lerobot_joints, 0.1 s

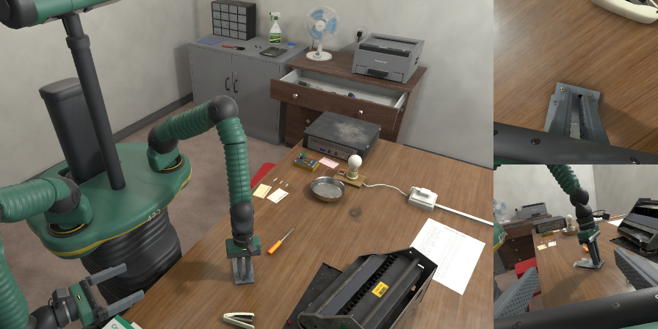R joints 54 50 5 123 52 84 4, 343 -202 955, 24 96 -12, 97 -24 7, 110. L joints 13 50 25 110 140 -20 -5, 493 114 776, 11 -11 -99, -70 -71 0, 13. Torso joints 619. Base. Camera 975 -482 1785, -50 64 -58, 79 61 -1
{"right_j1.pos": 54.4, "right_j2.pos": 50.2, "right_j3.pos": 5.3, "right_j4.pos": 122.6, "right_j5.pos": 52.0, "right_j6.pos": 84.0, "right_j7.pos": 4.3, "right_grip.pos": 100, "left_j1.pos": 12.9, "left_j2.pos": 50.4, "left_j3.pos": 24.7, "left_j4.pos": 109.6, "left_j5.pos": 140.3, "left_j6.pos": -20.3, "left_j7.pos": -5.1, "left_grip.pos": 12, "t1.pos": 619.3, "forward.pos": 0.0, "left.pos": 0.0, "turn_left.pos": 0.0}

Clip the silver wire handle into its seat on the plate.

{"right_j1.pos": 54.5, "right_j2.pos": 50.1, "right_j3.pos": 5.2, "right_j4.pos": 122.8, "right_j5.pos": 51.9, "right_j6.pos": 84.1, "right_j7.pos": 4.2, "right_grip.pos": 100, "left_j1.pos": 14.2, "left_j2.pos": 48.8, "left_j3.pos": 26.3, "left_j4.pos": 110.5, "left_j5.pos": 140.9, "left_j6.pos": -21.3, "left_j7.pos": -5.6, "left_grip.pos": 12, "t1.pos": 619.4, "forward.pos": 0.2, "left.pos": 0.0, "turn_left.pos": 0.0}
